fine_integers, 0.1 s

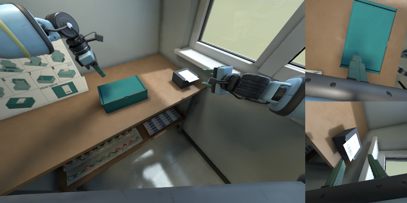R 635 -286 148, 87 23 -43, 41 12 90, 55. L 654 227 167, 11 -25 -96, -91 -42 0, 0. Base. Head -2 49. Camera 210 -4 455, 66 -3 -75, -4 -100 0
63485,-28588,14830,13454,17587,11047,5506,65439,22745,16664,25085,-15972,3429,0,0,0,0,-393,8487

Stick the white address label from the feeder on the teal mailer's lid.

64324,-28688,13536,12984,17296,11292,5506,65579,22937,16730,25096,-15940,3339,30,3,-7,1,-382,8487
